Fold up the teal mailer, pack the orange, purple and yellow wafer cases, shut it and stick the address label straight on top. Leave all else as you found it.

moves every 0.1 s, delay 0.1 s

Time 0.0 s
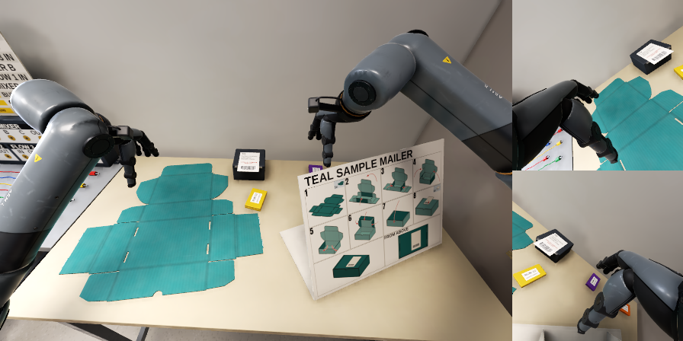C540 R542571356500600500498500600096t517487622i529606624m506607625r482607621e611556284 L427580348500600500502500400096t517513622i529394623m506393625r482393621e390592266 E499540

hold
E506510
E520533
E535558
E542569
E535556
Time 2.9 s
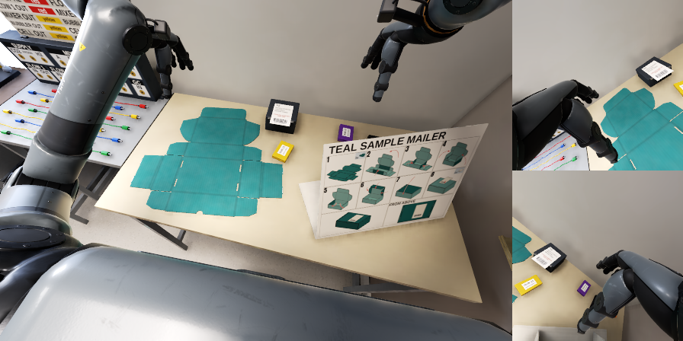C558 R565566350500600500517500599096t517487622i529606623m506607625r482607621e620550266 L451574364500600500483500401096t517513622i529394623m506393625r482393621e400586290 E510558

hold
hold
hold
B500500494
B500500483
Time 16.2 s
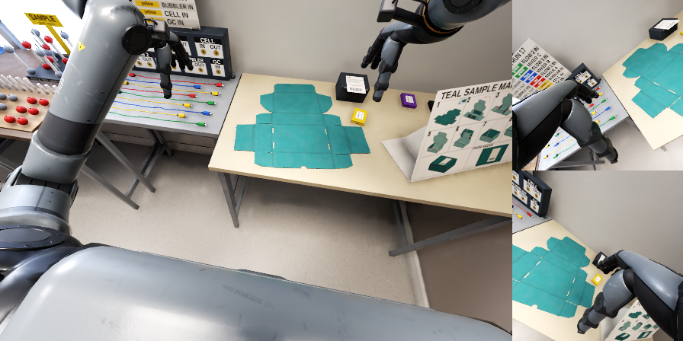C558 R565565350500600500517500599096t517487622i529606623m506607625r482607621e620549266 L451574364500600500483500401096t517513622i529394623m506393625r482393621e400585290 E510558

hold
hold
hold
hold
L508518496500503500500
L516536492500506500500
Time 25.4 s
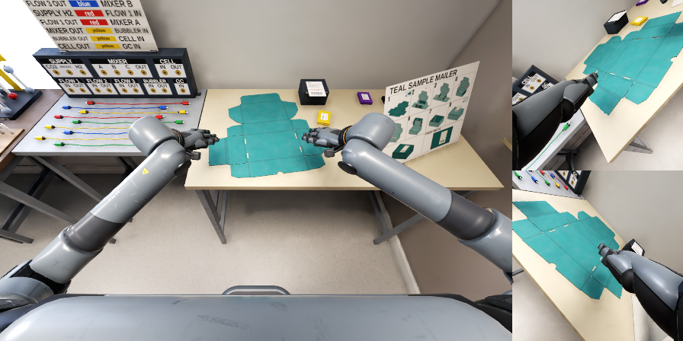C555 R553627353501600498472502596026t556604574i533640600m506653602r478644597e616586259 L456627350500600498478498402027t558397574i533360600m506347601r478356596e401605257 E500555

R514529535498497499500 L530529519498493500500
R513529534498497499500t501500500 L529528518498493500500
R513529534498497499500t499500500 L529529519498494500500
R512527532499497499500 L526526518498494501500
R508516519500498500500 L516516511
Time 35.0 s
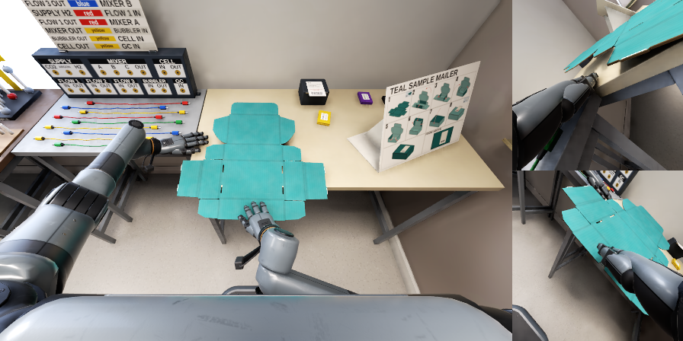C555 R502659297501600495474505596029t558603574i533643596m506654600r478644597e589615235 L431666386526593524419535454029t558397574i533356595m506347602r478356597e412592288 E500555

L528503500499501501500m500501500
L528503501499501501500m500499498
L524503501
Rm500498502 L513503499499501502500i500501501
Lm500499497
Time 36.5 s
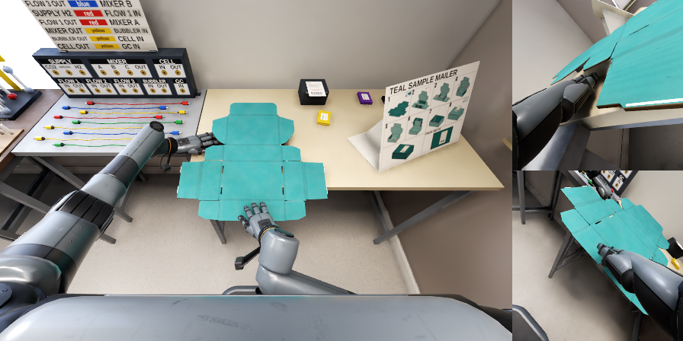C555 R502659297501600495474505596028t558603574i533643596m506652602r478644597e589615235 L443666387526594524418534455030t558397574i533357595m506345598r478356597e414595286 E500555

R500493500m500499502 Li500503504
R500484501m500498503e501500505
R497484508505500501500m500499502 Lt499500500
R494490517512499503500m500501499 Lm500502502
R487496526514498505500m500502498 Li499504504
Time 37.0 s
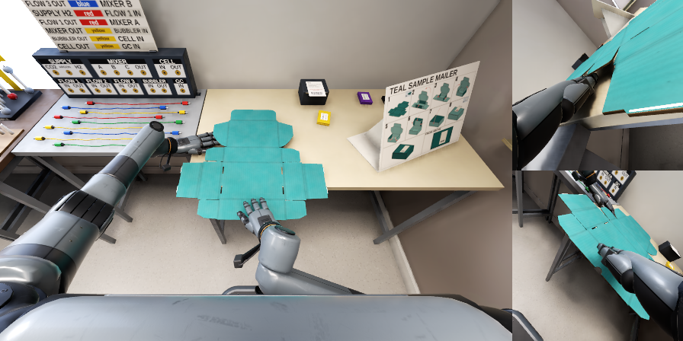C555 R501653301499600503473497596028t558603574i533643596m506651603r478644597e589615237 L443666387526594524418535455029t557397574i533357596m506346601r478356597e414595286 E500555

R481500533514496505500
R476503538513495504500m500501499 Lm500500499
R475505540512495504500e487504526 L499503499i499503504m500501500
R475509540511495504500 Lt500499500i499504505
R476513539509495504500 Li499504504m500502502
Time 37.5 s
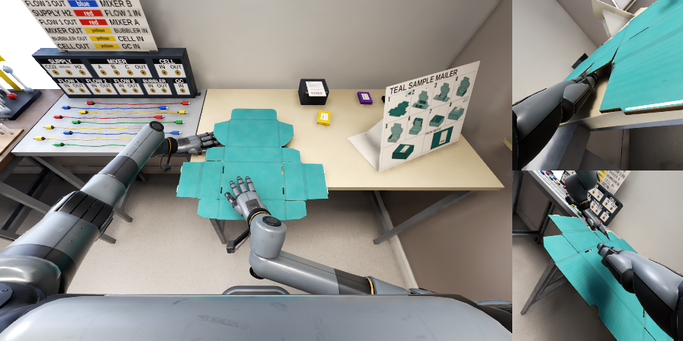C555 R490654319492597524467475591029t558603574i533643596m506653601r478644597e584617245 L443666387526593524418535455029t557397574i533357596m506347600r478356597e413595286 E500555

R482517529506496503500 Lt501500500i499504505m500502502
R490519517504498502500
R495520508 Lm500502502
R498520503 Li499503504
R499521501e496501500 Li499504504
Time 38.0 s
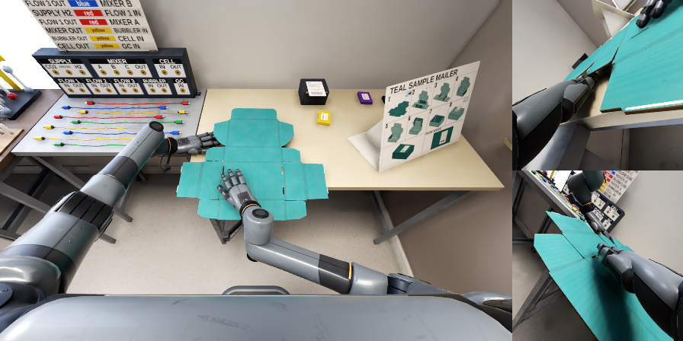C555 R483664331487594532464466587029t558603574i533643596m506654600r478645597e576619252 L443666387526593524418535455028t558397574i533357596m506348601r478356597e413595286 E500555

R499521501 Lt499500500i499505505m500501502
R500517500i500500499m500497503
R501513500t499500500i500498502 Li499504504m500502502
Ri500497504m500495506r500496505 Lt499500500m500500501
Rt499500500m500495506
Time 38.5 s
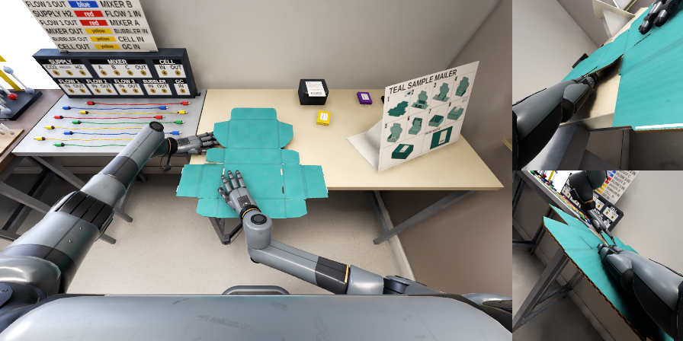C555 R482668331485593535465462586032t557603574i534646592m506657596r478648593e575619251 L443666387526593524418535454028t557397574i533358597m506348602r478356597e413595286 E500555

Rt501500500i499496505r501495506
Rt499501500i499494507m500494507r501494507 Lm500502503
Ri499494507r501493508 L499496501503504500500t501500500i499503503m500504504
Rt499500501i499494507m500494507 L498489502508507499500
R501511499t501500501i499493508m500494507r501493508 L499482501509510497500m500498498
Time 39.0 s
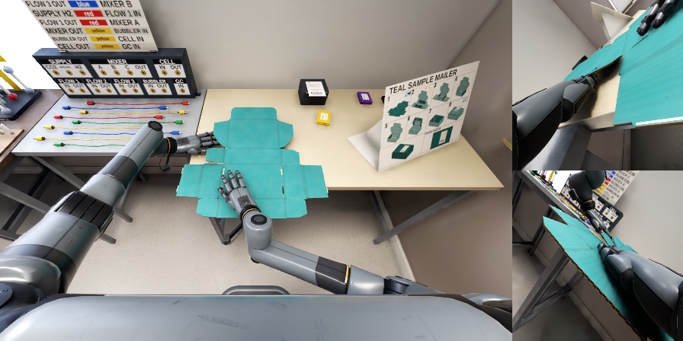C555 R482668331485592536465461585031t557604574i534645593m506656597r478647594e575619251 L443664387528592526417537459025t556396574i533361600m506350605r478356597e413595286 E500555

Rm500493508r501493508 L501478499508512495500i500499499m500496495
Ri499492508r501492509 L502476497505514494500i500498498m500496495
Rt502499500i499492509m500493508 L503477494502516493500i500496497m500498497
Rt501500500m500493508r501492509 L504478487499515494500
Rm500493509r501491510 L504479479496514497500i501495494m500497496e489494498
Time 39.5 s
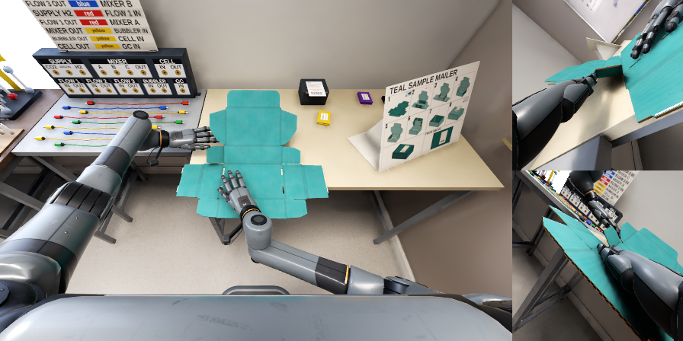C555 R482668331485592536465461585030t559603574i534644594m506655598r478646595e575619250 L445652383544586526414548486025t557396574i533362602m506349604r478356597e413591290 E500555

Ri499492509m500492509 L502484472491512500500i501493491e483497490
Rt501500500i499491509m500491510r501491510 L501489469487509503500t501500500i501495493e481498487
Rt499500500i499491509 L499494467488506506500i501494492
Rt499500500m500491510r501491509 L497498466493505509500
Rt497501500i499492509 L496504466496504510500i501495493
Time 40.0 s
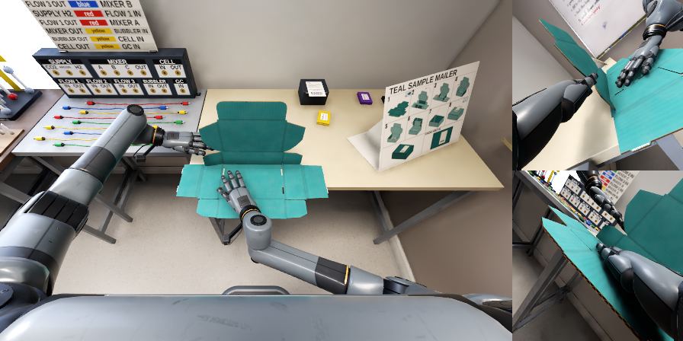C555 R482667332485592537465460585030t560602574i533643596m506654600r478645597e575619251 L444647366538592504408538491027t558397574i533359599m506349604r478356597e401591280 E500555

Rt495502500m500491510 L497509467498503510500t501500500i500496493
Rt498501500m500491509 L498514468499503511500i500497495
Rt501500500i499491510m500491509r501491509 L498517470500502511500i500501499
Ri499492508 L499507491500501504500t501500500i500501499
Rm500491509 L500495516500501496500t499500500i500498495
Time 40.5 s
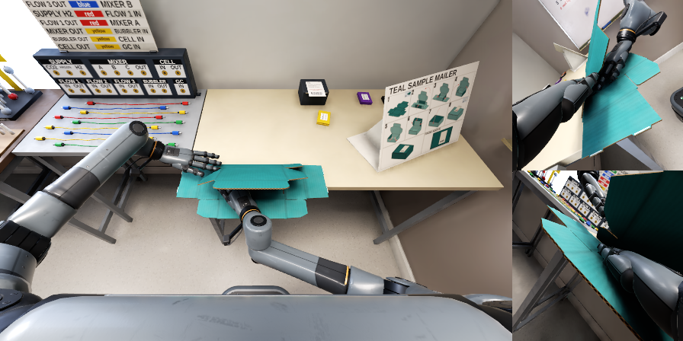C555 R482667332485592537465460585028t558603574i533643597m506653601r478644597e575619251 L443651352523597501403523492028t559397574i533357596m506349604r478356597e393591269 E500555

Rt501500500i499493507 L501490530501501492500t499500500i500498494
Ri499492508 L502490533502500491500t497499500i500497493
Rt499500500i499492507r501493508 L502494530501499491500t495498500i500498494
L501498526501497493500t498499500
Ri499493507m500491509 L500502524501495494500i500499499
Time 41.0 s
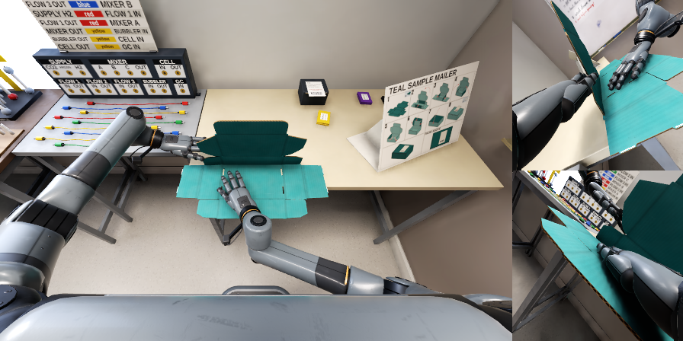C555 R482667332485592537465460585028t558603574i533642597m506653601r478644598e575619251 L444646366539592503408539491028t557396574i534354590m506349604r478356597e402591281 E500555

Ri499492508r501493507 L498504523502494495500i500500501
Rr501492508 L494505522504493497500i500501503
Rr501492507 L490507520505492500500i500502505
Rr501493507 L486507517504492502500i500503505
Ri499492509 L482506514504492502500i500503504e495497498
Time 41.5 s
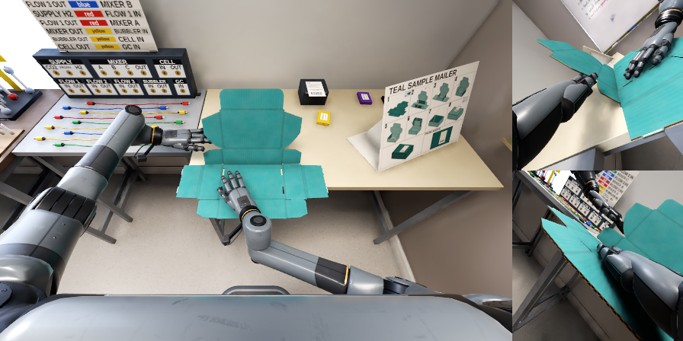C555 R482667332485592537465460585028t558603574i533642597m506653601r478644598e575619251 L441648376542590513412544482028t558396574i534355593m506349604r478356597e407591286 E500555

L476503498501492503500
Ri499493508r501494507 L468498477496494504500
L466493465494496505500
Ri499493507 L468489463494498505500
Ri499494507m500491510r501494506 L478482464494502507500
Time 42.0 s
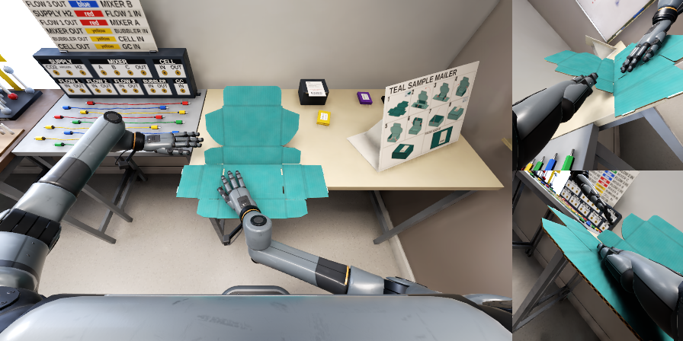C555 R482667332485592537465460585028t558603574i533643597m506653601r478644597e575619251 L425646366532594513411535471027t558396574i533357596m506349604r478356597e392589271 E500555

Rr501495505 L489473465494506510500
Ri499492507 L497467467495510512500e474469480
Ri499489510m500491509r501493506 L500466469495511512500
Ri499490509m500492509 L501477480496508508500
Ri499493507m500492509
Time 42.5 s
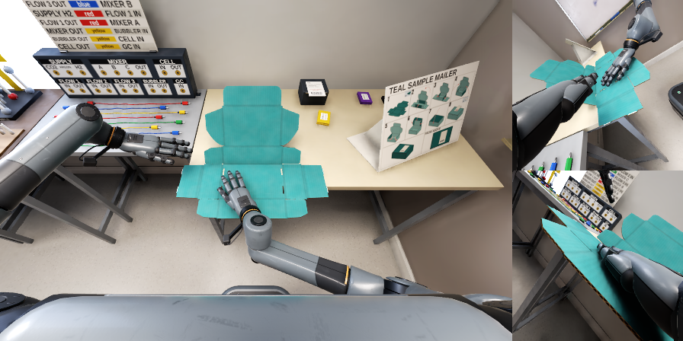C555 R482667332485592537465460585028t558603574i533642597m506653601r478644597e575619251 L422631348515599503403515481027t558396574i533357596m506349604r478356597e381577260 E500555

hold
Rm500488511r501495506 L499501503
Ri499493507m500487512 L499501502500500500500m500498498
Rm500489510 Lt508504501i500503504m500499498
Rm500490509r501493507 Lt521523514i499510511m500508507r500504504
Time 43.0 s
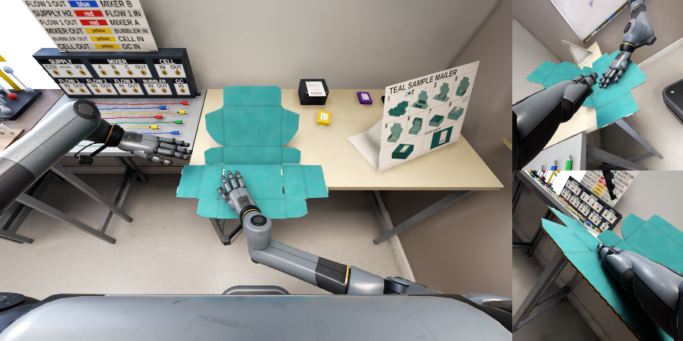C555 R482667332485592537465460585028t558603574i533642597m506653601r478644597e575619251 L422630347513599502402514483028t559397574i533358597m506348603r478356597e380575259 E500555

Rr501494507 L500501502t519552533i497524521m500526517r502515513
Lt492579545i496532522m500537519r502520516
Lt449590536i497524515m500534512r503524516
Lt445566518i498514507m500520505r502517510
Ri499493508 Lt458536502r502515507
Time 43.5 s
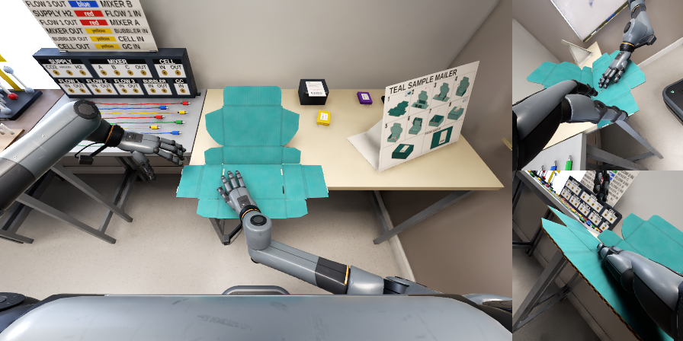C555 R482667332485592537465460585028t558603574i533642596m506653601r478644597e575619251 L422630347513599502402514483090t537497625i529391622m506391624r481383617e380575259 E500555

Lt482516497r501510504
Rr501494506 Lt491507498
Rm500490510
Ri499493507 Lr500501500
R502510499m500490511 L511501503500501501500r500501500
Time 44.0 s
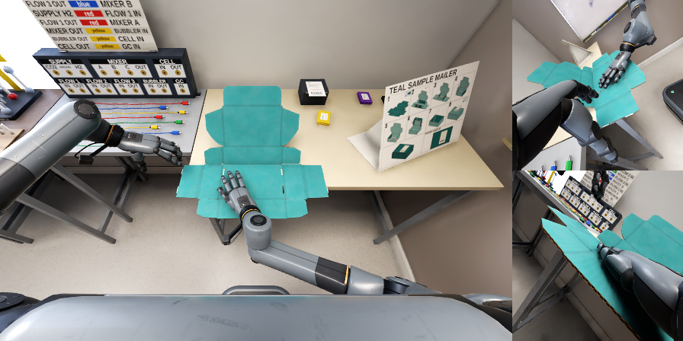C555 R482667332485592537465460585028t558603574i533643597m506653601r478644597e575619251 L422630347513599502402514483096t517513622i529394623m506393624r482393621e380575259 E500555

R502503499 L532500506500503502500
R502496500m500489511 L547500508499504503500i500501500m500501500
R502492500m500491509 L552499507499505503500
R509491489 L553499506500505503500t500499500r500501500
R521494472496500498500i499497502m500494506r500502498e524494485 L552499505501505503500
